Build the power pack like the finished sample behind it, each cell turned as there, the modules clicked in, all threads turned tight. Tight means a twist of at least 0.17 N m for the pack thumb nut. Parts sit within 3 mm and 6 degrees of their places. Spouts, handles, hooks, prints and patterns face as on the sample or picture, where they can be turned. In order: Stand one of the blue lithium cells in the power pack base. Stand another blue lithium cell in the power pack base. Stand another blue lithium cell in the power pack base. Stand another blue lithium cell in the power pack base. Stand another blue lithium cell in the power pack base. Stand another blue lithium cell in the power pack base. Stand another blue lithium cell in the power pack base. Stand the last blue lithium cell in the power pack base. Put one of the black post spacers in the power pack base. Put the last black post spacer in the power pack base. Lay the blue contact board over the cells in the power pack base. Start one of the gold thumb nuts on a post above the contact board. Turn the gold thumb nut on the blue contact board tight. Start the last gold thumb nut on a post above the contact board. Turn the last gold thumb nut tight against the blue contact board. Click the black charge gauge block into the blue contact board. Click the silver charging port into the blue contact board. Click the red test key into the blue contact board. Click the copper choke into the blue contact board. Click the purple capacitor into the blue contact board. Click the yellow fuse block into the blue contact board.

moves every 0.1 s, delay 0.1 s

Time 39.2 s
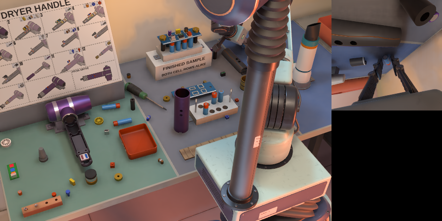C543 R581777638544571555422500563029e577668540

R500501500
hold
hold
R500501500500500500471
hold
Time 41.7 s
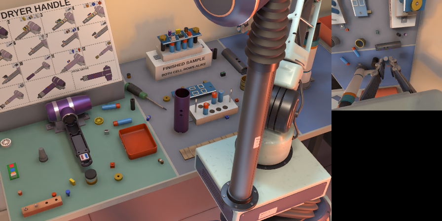C543 R569737607512599509447499585016e593643524

R484496450491509515500
R484499451491509515500
R483501450491509516500
R483502451492509516500
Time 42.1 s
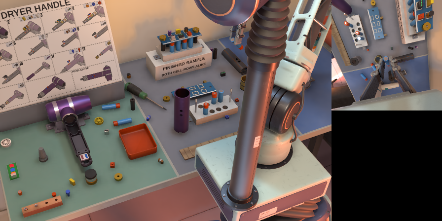C543 R562735585491600497459499591016e603637514

R484504451493509516500
R484506451494509516500e530500472
R483509451494509516500
R484511452494509517500
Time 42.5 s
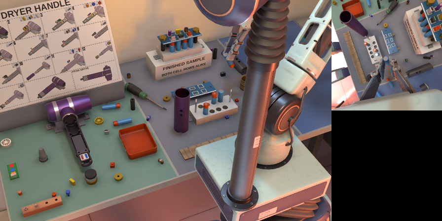C543 R555736564467594491471499596016e615634502

R484516453495509517500
R485522456496509517500
R486529461496509517500
R489535470497509517500
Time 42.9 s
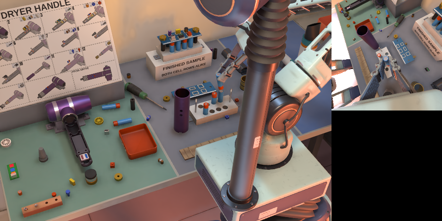C543 R548744545444582492485499599016e628639490

R493535480498507514500
R497527491499504508500
R499518497499502504500
R501510499500501501500
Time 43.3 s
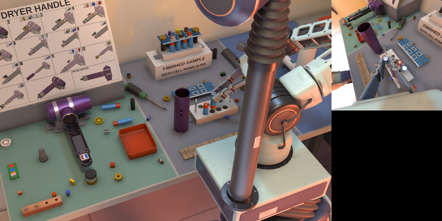C543 R545757538429571496494500600016e642656487

R501504500
hold
hold
R500500500
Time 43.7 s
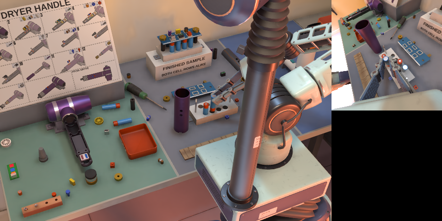C543 R545759538429570496494500600016e643659487

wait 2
R500502500
R500504499500500501500
R500504500
R500503500
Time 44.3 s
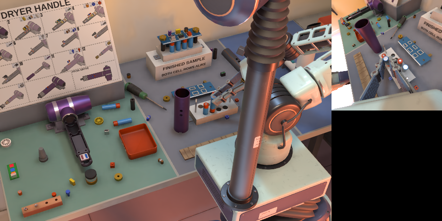C543 R545760538429570496494500600016e643660487

R500504500
R500505500
hold
hold
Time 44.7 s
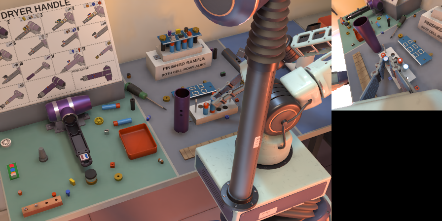C543 R545762538428570496494500600016e643661488

hold
R500502500
R500505500
R500507500
R500507500
